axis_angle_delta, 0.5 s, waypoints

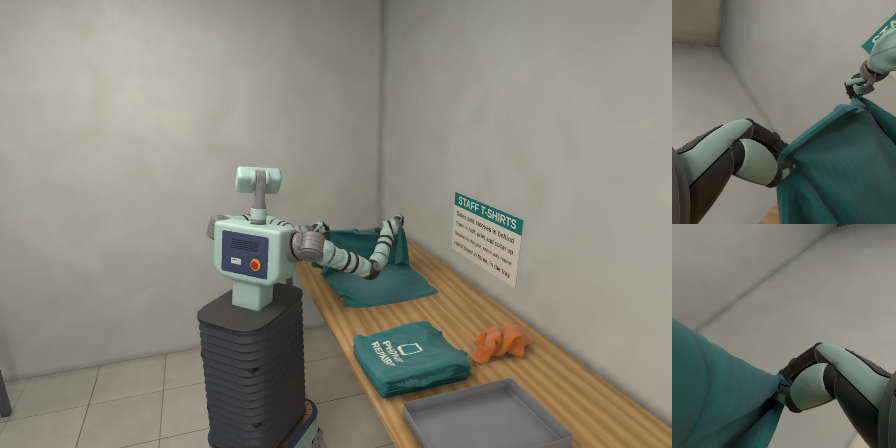R 745 -385 231, 74 0 -67, 67 0 74, 0, tips 14 36 103, 18 46 105, 3 43 103. L 472 -103 230, 70 -25 -67, -69 -1 -72, 0, tips 14 -39 102, 19 -47 105, 4 -46 103. Base. Camera -1378 -1084 960, 85 43 -31, 45 -89 -1

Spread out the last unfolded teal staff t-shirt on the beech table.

right position: 0.2 0.2 -0.1; rotation: -0.14 -0.97 -0.18 0.5; thumb: 0.1 1.4 -0.7; index: -0.1 -1.4 -0.6; middle: 0.1 -0.3 -0.1
left position: 0.1 0.2 -0.1; rotation: -0.58 -0.77 0.26 0.3; thumb: 0.1 -1.2 -0.5; index: -0.2 1.1 -0.5; middle: 0.0 0.3 -0.1
base: 5.3 4.9 -0.1
